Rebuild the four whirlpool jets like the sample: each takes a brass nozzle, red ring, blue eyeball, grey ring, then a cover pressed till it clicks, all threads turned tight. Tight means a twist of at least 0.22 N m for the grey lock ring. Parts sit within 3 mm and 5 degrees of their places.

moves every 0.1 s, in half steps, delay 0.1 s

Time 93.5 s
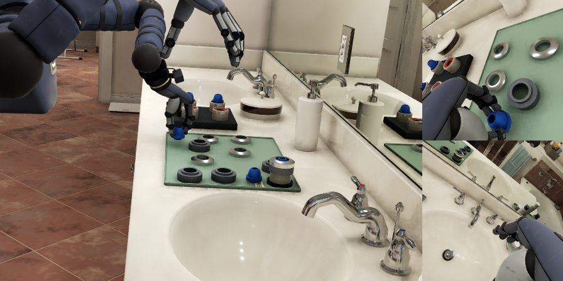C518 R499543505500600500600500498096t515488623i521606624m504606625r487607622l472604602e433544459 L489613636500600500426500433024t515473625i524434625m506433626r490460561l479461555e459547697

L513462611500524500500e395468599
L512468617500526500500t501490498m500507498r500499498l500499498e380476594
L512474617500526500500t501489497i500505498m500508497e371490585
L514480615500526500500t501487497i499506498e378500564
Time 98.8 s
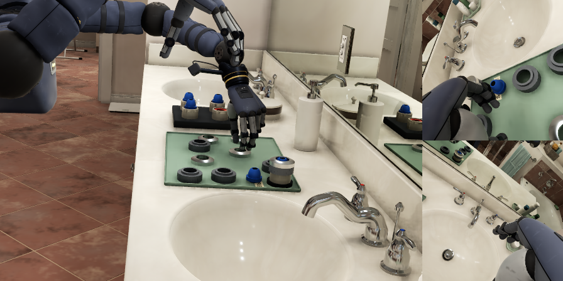C518 R499543505500600500600500498096t515488623i521606624m504606625r487607622l472604602e433544459 L529609595507600503465500594038t515480624i524427625m506426626r490460566l479461560e468548680

L531516411498540498500
L523516435498532498500
L516514460500522498500
L508506483500510498500
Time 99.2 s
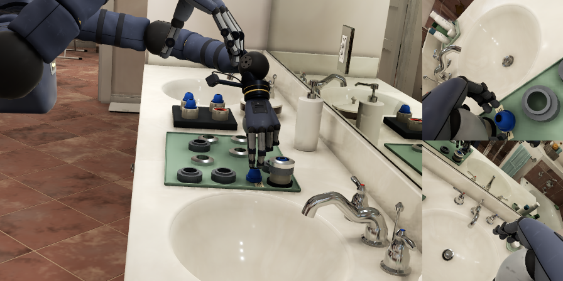C518 R499543505500600500600500498096t515488623i521606624m504606625r487607622l472604602e433544459 L535613577508600501492500600038t515480624i524427625m506426626r490460566l479461560e473558655

hold
hold
hold
hold
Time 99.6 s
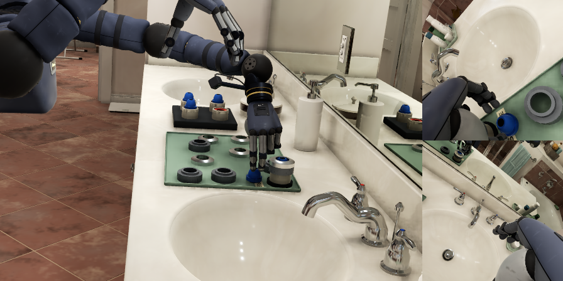C518 R499543505500600500600500498096t515488623i521606624m504606625r487607622l472604602e433544459 L536613576509600500494500600038t515480624i524427625m506426626r490460566l479461560e473559650

L500516502e500502500
L500530502e498510498
L500530500e499514494
L500522500
